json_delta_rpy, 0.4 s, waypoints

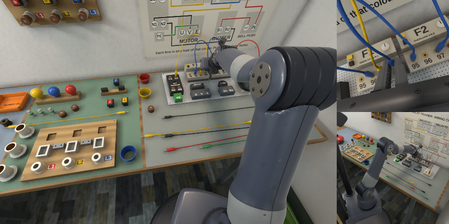R 684 216 77, 64 27 -72, 39 -92 0, 10. Base. Head 20 52. Camera 12 180 545, 58 21 -79, 34 -94 0

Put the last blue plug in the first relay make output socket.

{"arm": {"position": {"x": -0.3, "y": -0.3, "z": -7.1}, "rotation": {"roll": 0.0, "pitch": -0.2, "yaw": 0.0}, "grip": 0.00}}
